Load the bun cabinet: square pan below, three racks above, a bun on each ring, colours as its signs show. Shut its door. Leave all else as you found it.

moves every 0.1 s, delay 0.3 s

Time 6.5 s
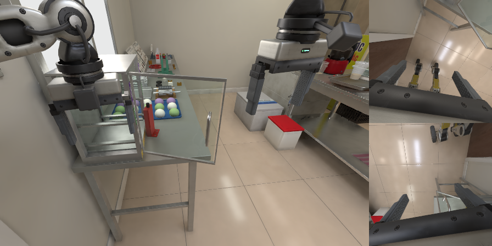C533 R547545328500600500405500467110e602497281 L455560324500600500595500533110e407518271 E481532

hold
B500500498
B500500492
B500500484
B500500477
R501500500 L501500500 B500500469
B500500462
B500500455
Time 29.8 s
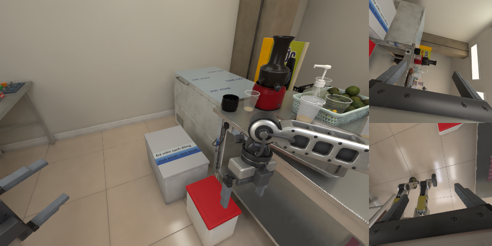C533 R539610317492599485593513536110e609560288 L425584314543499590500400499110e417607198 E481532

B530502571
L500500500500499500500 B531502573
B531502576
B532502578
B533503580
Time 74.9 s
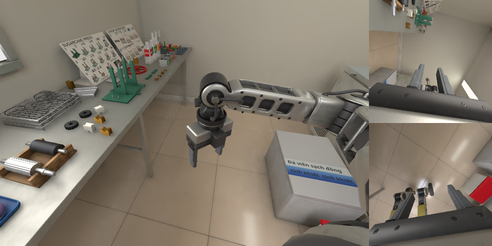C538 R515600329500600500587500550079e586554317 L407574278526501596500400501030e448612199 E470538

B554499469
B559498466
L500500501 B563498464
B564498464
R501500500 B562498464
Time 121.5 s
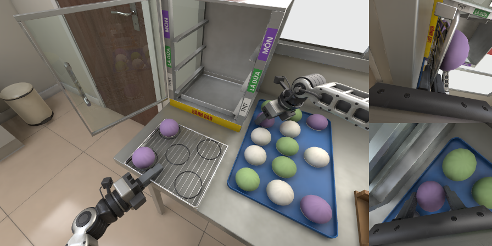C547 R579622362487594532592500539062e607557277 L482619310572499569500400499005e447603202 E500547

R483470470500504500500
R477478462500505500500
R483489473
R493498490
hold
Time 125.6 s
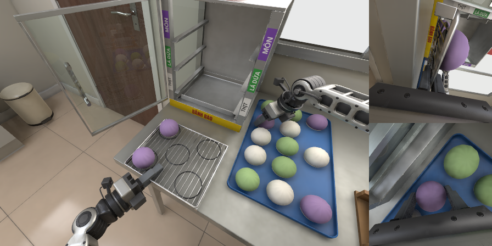C547 R578624361486594531592500540067e608558277 L482619310572499569500400499005e447603202 E500547

hold
R500500500500500500496
hold
hold
hold
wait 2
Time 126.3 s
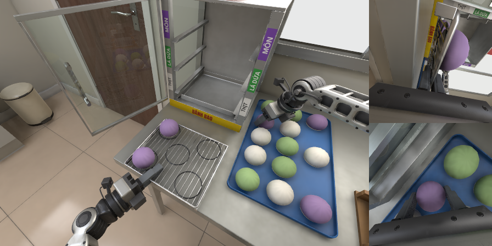C547 R578624361486594532592500540063e608558276 L482619310572499569500400499005e447603202 E500547

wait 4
R500493499
R500484498499501500500
R499473496
R496467491500501500500
R490465482500502500500
R484469471500504500500
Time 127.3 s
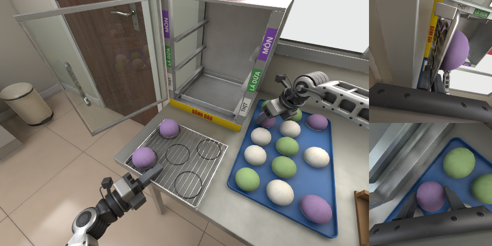C547 R578619361487594531592500539062e608557276 L482619310572499569500400499005e447603202 E500547

R477477464500505500500
R471485459499506500500
R466493458499506500500
R462497460500506500500
R458500464500506500500
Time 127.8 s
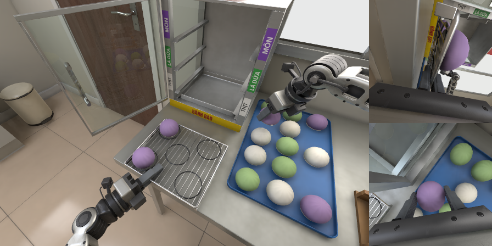C547 R569603347489594533594500533062e615551270 L482619310572499569500400499005e447603202 E500547

R455501468499506501500e487507516
R452501473499506501500e479509524
R450499478500506500500e471512530
R447499483500506500500
R446500488499506500500
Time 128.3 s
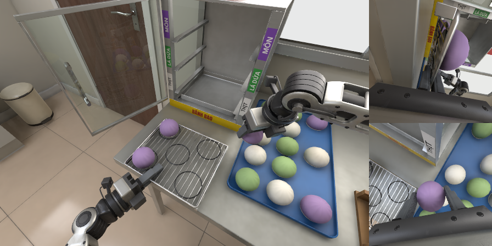C547 R547602327493594533598500521062e614552271 L482619310572499569500400499005e447603202 E500547

R446501493499506500500
R446501496500506500500
R446502500500506500500
R448504503500506500500
R457509503500504501500
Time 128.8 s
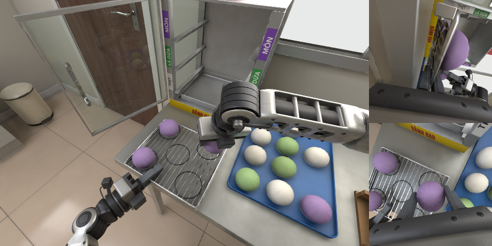C547 R518602321497594534600500510062e593560289 L482619310572499569500400499005e447603202 E500547

R468512503501503501500
R482513502
R493511501500501500500
R498506500
hold
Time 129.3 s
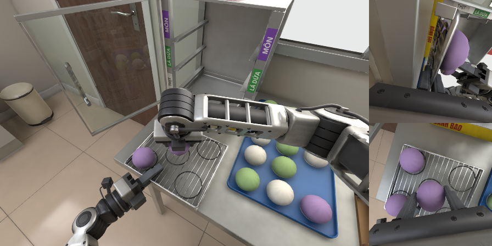C547 R495606322500594534600500501062e567564297 L482619310572499569500400499005e447603202 E500547

R500500500
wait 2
R501503500
R501507500
R501513500
R500516500
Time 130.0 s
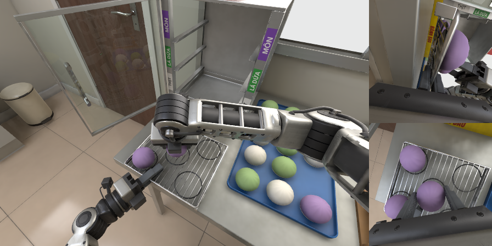C547 R494609322500594534600500501062e565566297 L482619310572499569500400499005e447603202 E500547

R500514500
R500509500501499500517
R500504500
R500501499500500500500
hold
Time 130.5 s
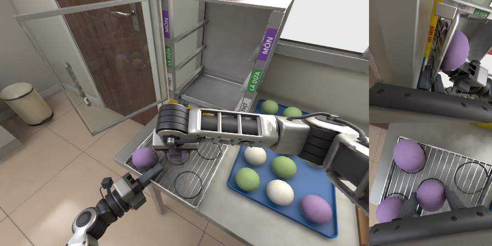C547 R494615322500594534600500501062e565568295 L482619310572499569500400499005e447603202 E500547

hold
hold
R500490500
R502481499500501501500
R511475495498505502500
R524475490495509503500
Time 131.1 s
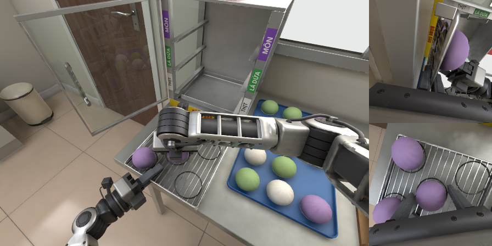C547 R494616322500594534600500501079e566569295 L482619310572499569500400499005e447603202 E500547

R538483483493514505500
R548493478491519506500
R553499476490521507500
R554501475489521508500e554501469
R554501475489521507500
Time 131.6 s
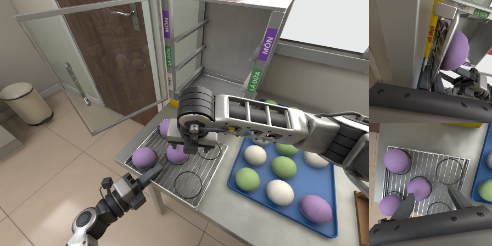C547 R506605316499596527599506484079e575567294 L482619310572499569500400499005e447603202 E500547

R554501475489522507500
R554501475489522507500
R554501475489521508500
R553501475489521508500
R553500475489521507500
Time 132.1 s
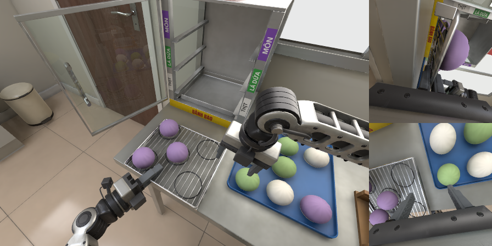C547 R536605303492599510582512445079e604567276 L482619310572499569500400499005e447603202 E500547

R552500476490521507500
R552502477490521507500
R551506478490520507500
R547509479491519506500
R536510484493515505500
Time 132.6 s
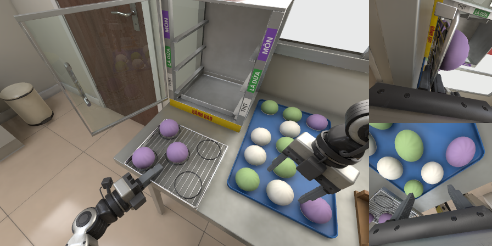C547 R564605289478597496552509415079e627547244 L482619310572499569500400499005e447603202 E500547

R524508490495509503500
R512505495497504501500
hold
R500500499500500500500
hold
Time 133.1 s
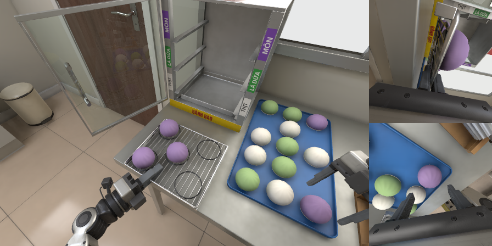C547 R584610281467594491527500404079e628524228 L482619310572499569500400499005e447603202 E500547

hold
R500506500
R499513500
R499521500
R500526501
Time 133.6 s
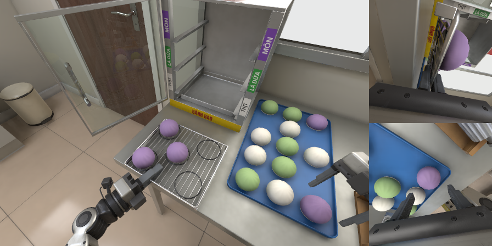C547 R584610281467594491526500404079e628524228 L482619310572499569500400499005e447603202 E500547

R500523500
R500515500500499499500
R499507499
R500502500
hold
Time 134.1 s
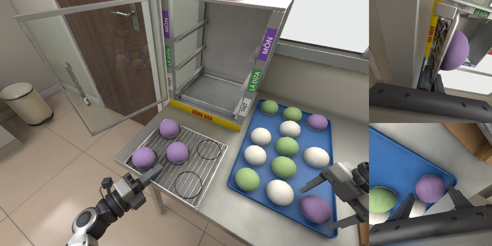C547 R584621281467594491527500404079e629530231 L482619310572499569500400499005e447603202 E500547

R500500500500500500489
hold
hold
hold
hold
R500502500
